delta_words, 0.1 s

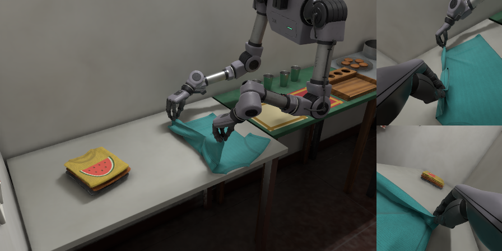R -82 846 1457, -20 92 -35, -74 -38 -56, 0, tips 13 39 125, 21 51 126, 5 52 126, -11 47 122, -28 49 110. L 129 781 1186, -3 100 5, 81 5 -59, 0, tips 14 -39 125, 21 -52 126, 5 -50 125, -11 -47 122, -28 -48 109. Base. Camera 1703, -1 52 85, 100 2 0

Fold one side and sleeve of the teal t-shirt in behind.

R right 5 down 4 away 2 tipnear 1 tipleft 2t504524491i499486494m500493496r499500500l500501500 L right 17 down 15 away 9 tipnear 2 ccw 1 tipleft 2t507458476i498525488m500511493r500500500l500500500 B500500500
